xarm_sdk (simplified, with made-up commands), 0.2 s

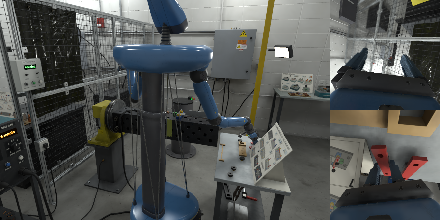R 475 -591 28, 0 -50 -86, 89 40 -23, 31. L 346 677 550, 46 78 -42, -86 50 0, 94. Base. Camera -1107 -709 791, 81 50 -31, 53 -85 1
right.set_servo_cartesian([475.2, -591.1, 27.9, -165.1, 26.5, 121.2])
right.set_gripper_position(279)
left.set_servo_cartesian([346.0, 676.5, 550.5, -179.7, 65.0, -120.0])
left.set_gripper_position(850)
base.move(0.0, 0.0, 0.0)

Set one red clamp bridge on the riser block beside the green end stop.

right.set_servo_cartesian([474.7, -590.9, 27.5, -165.1, 26.5, 121.2])
right.set_gripper_position(4)
left.set_servo_cartesian([346.0, 676.6, 550.4, -179.6, 65.0, -120.0])
